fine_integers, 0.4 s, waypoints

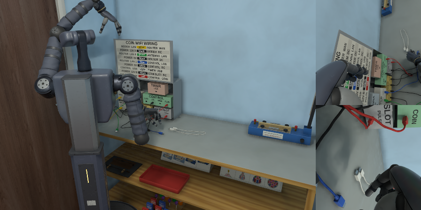R 338 -379 835, -47 -53 -71, 75 -66 0, 14, tips 15 26 124, 15 68 125, 6 43 74, -10 40 66, -22 38 60. L 423 -93 1450, 15 16 -97, -13 98 15, 96, tips 15 12 123, 21 -106 124, 4 -106 125, -13 -107 122, -28 -104 102. Base. Camera -1350 -373 1599, 94 -1 -35, -2 -100 -3
33771,-37865,83463,24039,10910,-9981,1442,1527,2620,12445,1501,6787,12518,635,4336,7422,-982,4033,6574,-2162,3847,5952,42310,-9332,145023,-1715,29628,2335,9600,1506,1203,12307,2109,-10570,12422,400,-10624,12529,-1254,-10688,12155,-2815,-10439,10221,0,0,0

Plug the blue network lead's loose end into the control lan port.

32895,-38990,77265,23468,11807,-9642,1440,1568,2640,12393,1494,6726,12513,629,4356,7409,-984,4036,6561,-2121,3850,5899,42323,-9324,145019,-1715,29629,2333,9600,1502,1197,12309,2111,-10564,12424,400,-10618,12530,-1256,-10692,12154,-2816,-10436,10223,8,0,-4
